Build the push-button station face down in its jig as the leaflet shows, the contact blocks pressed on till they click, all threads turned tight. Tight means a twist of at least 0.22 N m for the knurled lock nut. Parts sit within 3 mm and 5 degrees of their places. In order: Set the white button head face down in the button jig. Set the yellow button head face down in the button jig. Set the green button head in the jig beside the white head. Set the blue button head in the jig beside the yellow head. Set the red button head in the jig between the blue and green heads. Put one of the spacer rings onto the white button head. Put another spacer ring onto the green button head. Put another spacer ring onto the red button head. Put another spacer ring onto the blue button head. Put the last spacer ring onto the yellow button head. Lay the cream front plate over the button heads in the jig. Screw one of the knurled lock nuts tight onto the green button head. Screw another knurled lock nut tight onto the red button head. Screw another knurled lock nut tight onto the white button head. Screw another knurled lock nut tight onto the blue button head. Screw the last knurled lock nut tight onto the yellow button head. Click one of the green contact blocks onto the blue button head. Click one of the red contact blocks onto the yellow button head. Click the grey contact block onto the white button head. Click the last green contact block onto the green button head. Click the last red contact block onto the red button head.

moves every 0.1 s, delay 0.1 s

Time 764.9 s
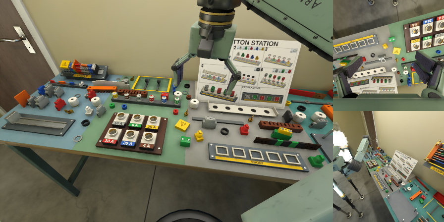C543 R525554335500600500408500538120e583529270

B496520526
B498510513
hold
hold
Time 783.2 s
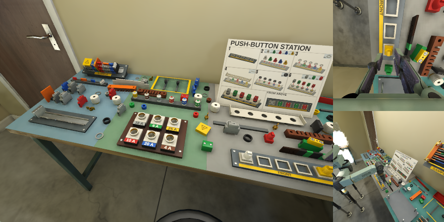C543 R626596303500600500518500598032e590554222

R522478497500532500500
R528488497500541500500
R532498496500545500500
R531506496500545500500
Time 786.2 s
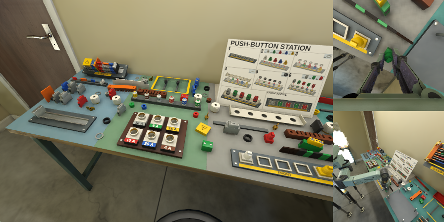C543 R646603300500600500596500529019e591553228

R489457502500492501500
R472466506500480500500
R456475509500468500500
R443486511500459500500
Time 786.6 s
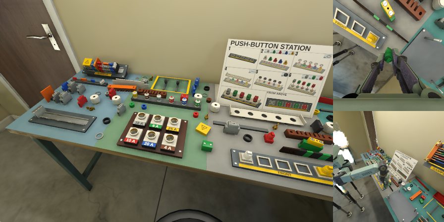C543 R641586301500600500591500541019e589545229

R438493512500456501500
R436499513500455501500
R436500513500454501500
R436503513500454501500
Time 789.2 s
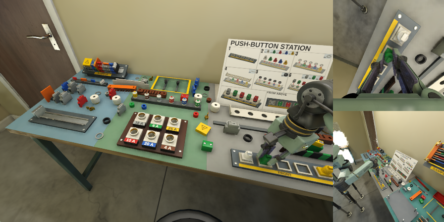C543 R583606313500600500471500596020e592559224

hold
hold
hold
R500498500
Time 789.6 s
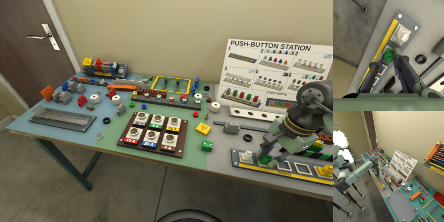C543 R583606313500600500471500596030e592559224

R500493500
R500485500
R500473501500502500500
R500464500500506500500
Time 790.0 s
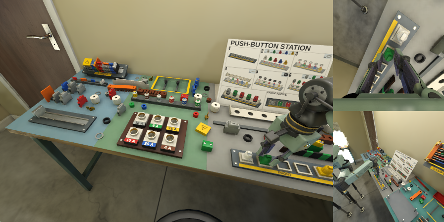C543 R583603313500600500471500596030e592558224

R500464500500517500500
R500472500500530500500
R500481500500543500500
R500488500500551500500e487470496
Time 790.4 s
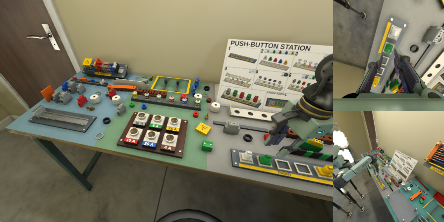C543 R583590313500600500493500600030e590549225

R500494500499551500500e490477497
R501497500499546500500e497493500
R500500500500534500500
R500500500500522500500
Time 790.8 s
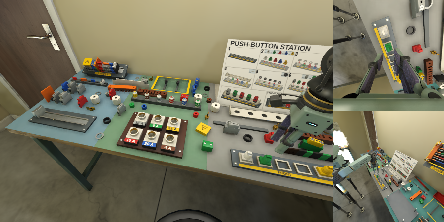C543 R583587313500600500558500581030e586541224

R500499500500512500500
R500499500500506500500
hold
hold
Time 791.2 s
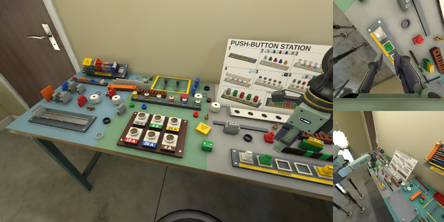C543 R583586313500600500575500567030e585539224

hold
Re504508501
Re509518503
Re512524506
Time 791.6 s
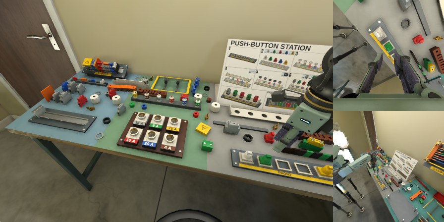C543 R583586313500600500575500566030e586540224

R500501500e510521505
hold
hold
hold
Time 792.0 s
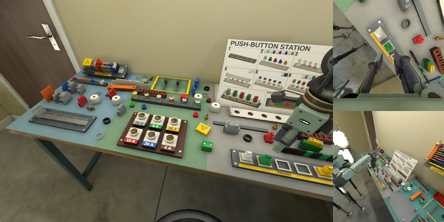C543 R583587313500600500575500566030e589548226

B501499500
B503496499
B506491497
B509486495
B512481493
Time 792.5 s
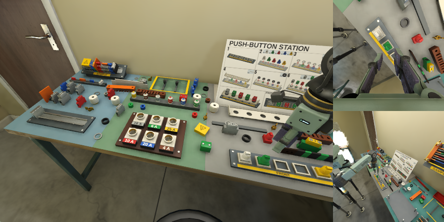C543 R583587313500600500575500566030e590548226

B515477492
B518473491
B521468489
B522465488
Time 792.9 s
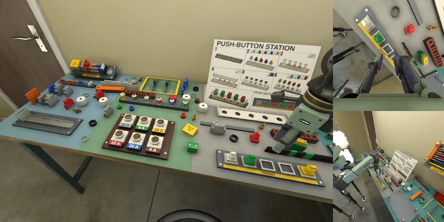C543 R583587313500600500575500566030e590548226

B524461487
B526459486
B528457485
B530455484
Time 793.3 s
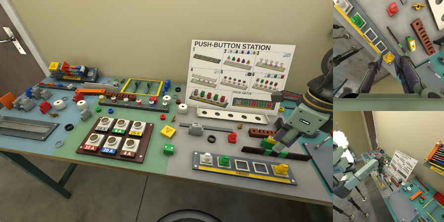C543 R583587313500600500575500566030e590548226

B530454484
B530453484
B530453484
B530454484
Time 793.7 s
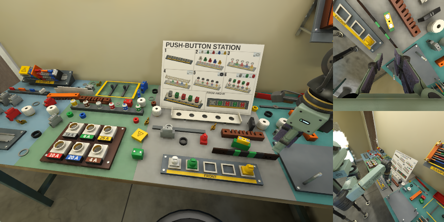C543 R583587313500600500575500566030e589548226

B529455484
B528457485
B526459486
B525462487
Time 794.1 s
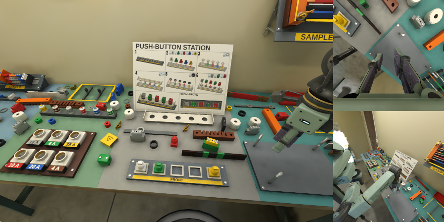C543 R583587313500600500575500566030e592548226

B522466488
B521468489
B518473491
B515477492
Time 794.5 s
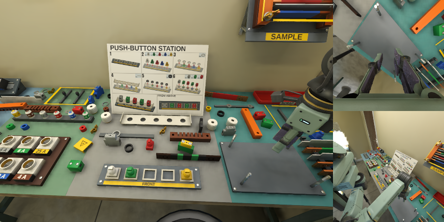C543 R583587313500600500575500566030e589548226

B512481493
B509486495
B506491497
hold
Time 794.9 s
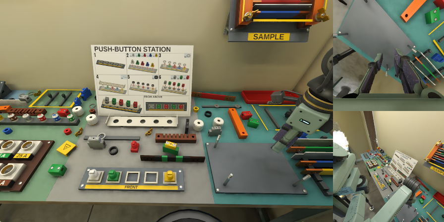C543 R583587313500600500575500566030e589548226

hold
hold
hold
hold
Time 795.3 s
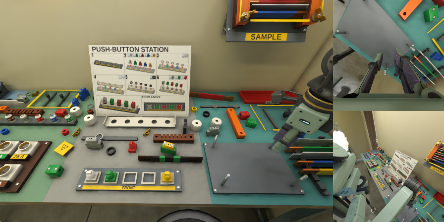C543 R583587313500600500575500566030e590548226

R506500503500501500503
R513500508500503500500
R525501515500507500500
R537501522500510500500
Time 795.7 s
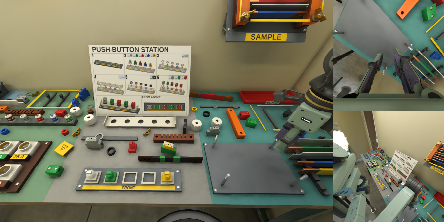C543 R586587315500600500576500565033e590548227

R547501528500512500500
R555501533500514499500
R558502534500515499500
R558501534501515499500
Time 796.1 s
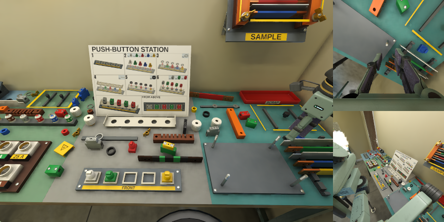C543 R603587325499600499585501552033e592548238

R553501531501514499500
R546501527501512499500
R534501521500509498500
R521501513500505498500
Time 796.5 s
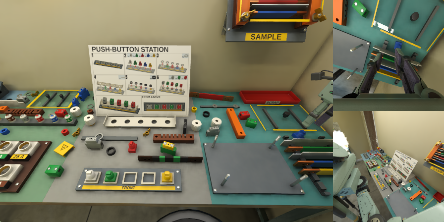C543 R625588337498600500594502534033e592549257

R511500507501503498500
R506500503
hold
R501499501
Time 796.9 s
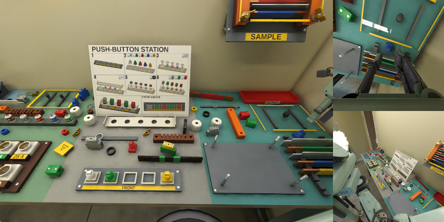C543 R631588341500600500596500529033e592549263

R500499501500500500500
hold
hold
hold
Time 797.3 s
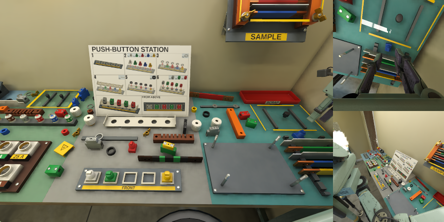C543 R632588341500600500596500529033e592549263

R500501500500505500497
R500501500500511500500
R500502499500521500500
R500502499500532500500
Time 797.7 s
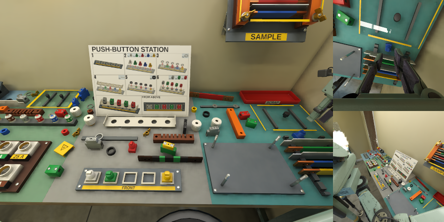C543 R632588341500600500597500522030e592549263

R501503499500542500500
R500504500500548500500
R500505500499553500500
R500504500500553500500
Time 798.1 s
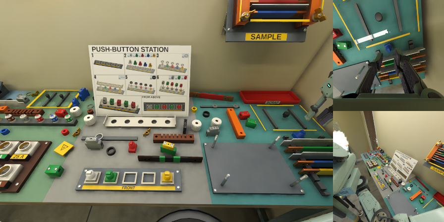C543 R632589341500600500592500460030e591548262

R500504499500554500500
R500504499500553500500
R500504499500554500500
R500504500500553500500
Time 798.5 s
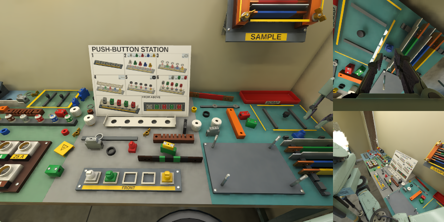C543 R632591341500600500539500408030e591547261

R500504499500555501500
R500505500500554501500
R500504499500553500500
R500504499499554500500
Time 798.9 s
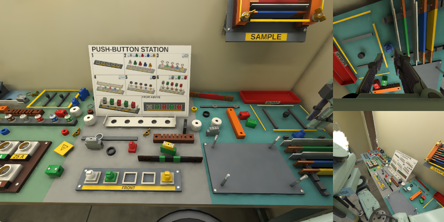C543 R632593340500600500465500406030e590545261

R500504500499554500500
R500505500500551500500
R500504500500543500500
R500505499500535500500
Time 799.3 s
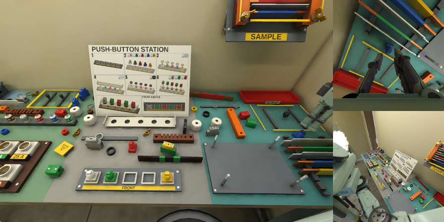C543 R632595340500600500412500453030e590543261

R500512500500523500500
R500521500500512500500
R500525500500505501500
R500525500
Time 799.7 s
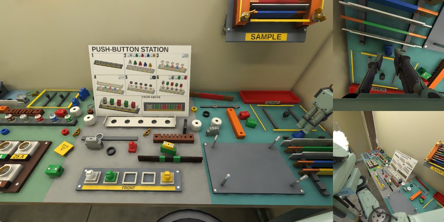C543 R632601340500600500402500481030e590543260

R501520500500500500500
R500515500500500499484
R500508500
hold
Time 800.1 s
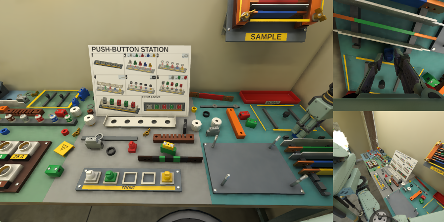C543 R632609340500600500402500481027e591546259

hold
R500500500
hold
R500500500500499500492
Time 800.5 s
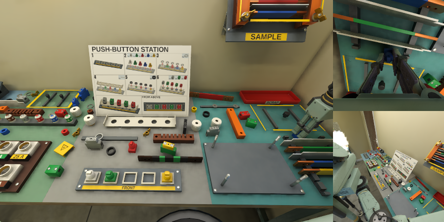C543 R632609340500600500402500481020e591547259

hold
hold
R500494500500500500490
R500487500
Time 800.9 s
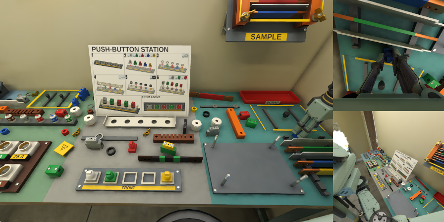C543 R632609340500600500402500481020e591547259

R500473500
R500462500
R500455500500496500500
R500456500500490500500
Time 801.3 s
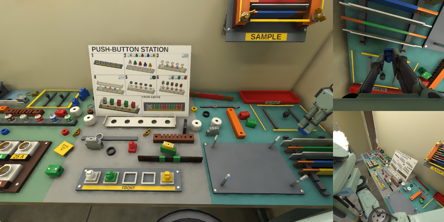C543 R632597340500600500402500480020e590543260

R500466500500478500500
R500475500500466500500
R500486500500456500500
R500492500500450500500
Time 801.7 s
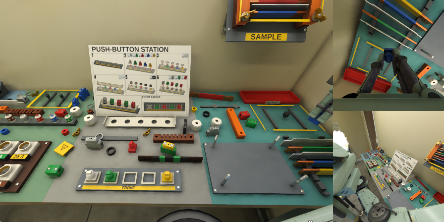C543 R632584340500600500415500447020e587538262

R500496501500452500500
R500498500500458500500
R499500500500470500500
R500500500500481500500
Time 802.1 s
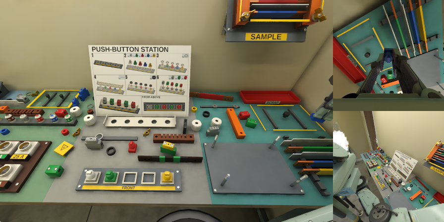C543 R632582340500600500463500407020e588540263

R500500500500490500500
R500500500500495500500
hold
hold
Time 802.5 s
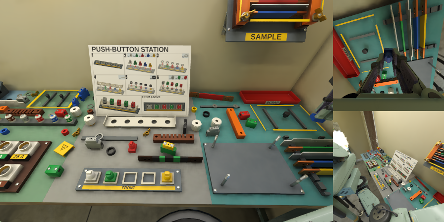C543 R632582340500600500476500403020e588540263

hold
B499502500
B498505500
B496509500
B495513500
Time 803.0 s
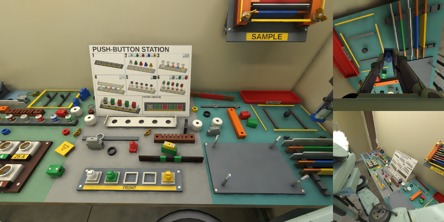C543 R632582340500600500476500403020e589540263

B494516500
B492519500
B491523500
B490526500
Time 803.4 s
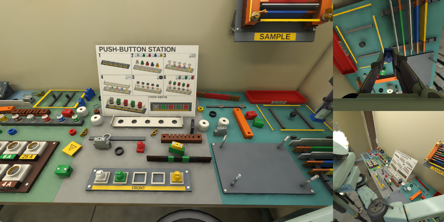C543 R632582340500600500476500403020e588540263

B488529499
B487531499
B486535500
B485537500
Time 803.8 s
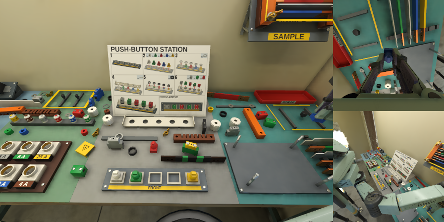C543 R632582340500600500476500403020e590540263

B484539500
B483541499
B483543500
B482545500
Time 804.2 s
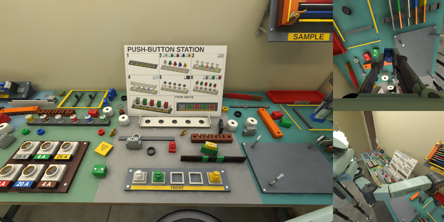C543 R632582340500600500476500403020e588540263

B482546500
B481547499
B480548499
B481547500
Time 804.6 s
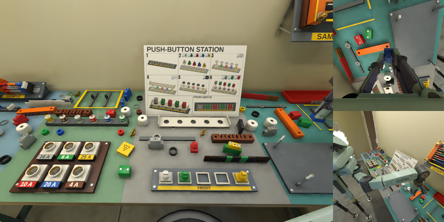C543 R632582340500600500476500403020e591540263

B481548500
B481547500
B481547499
B481546499
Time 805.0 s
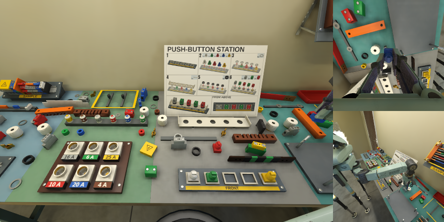C543 R632582340500600500476500403020e591540263

B482545500
B482545500
B483542500
B484540499
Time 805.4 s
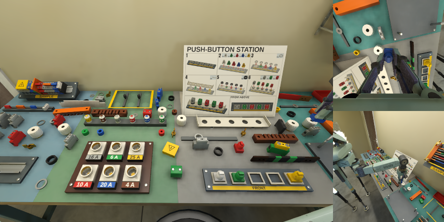C543 R632582340500600500476500403020e591540263

B484538500
B486536500
B487533500
B488531499
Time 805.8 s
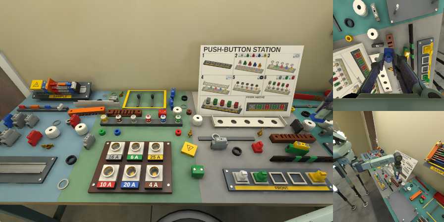C543 R632582340500600500476500403020e588540263

B488528500
B490525500
B491521500
B493517500
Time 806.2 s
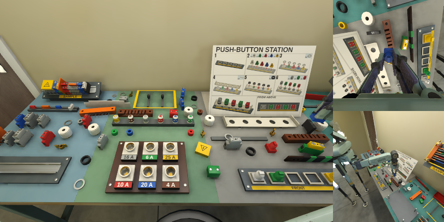C543 R632582340500600500476500403020e590540263

B494514500
B496511500
B497507500
hold
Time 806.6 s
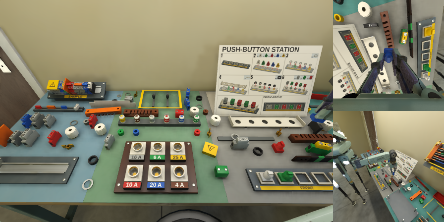C543 R632582340500600500476500403020e589540263

hold
hold
hold
hold
R499500495500499500500
